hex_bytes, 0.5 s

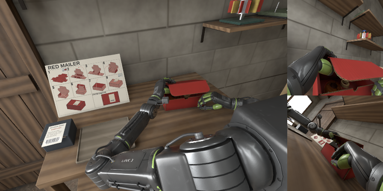R 262 494 570, -74 61 29, -57 -79 22, 0, tips 15 39 125, 21 55 125, 4 54 126, -12 55 122, -28 56 109. L 131 402 652, 80 28 53, 22 69 -70, 5, tips 10 -42 121, 21 -59 125, 4 -66 128, -12 -72 122, -28 -52 109. Base. Camera 1379, -4 57 82, 100 8 0

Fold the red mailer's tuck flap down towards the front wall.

800800800800800800FE48008008008008008008008008008008008007F38047F67807AC80C6C98F2863FFF7CD88D8398097968237F97768388017D28087FB8297EF800800800
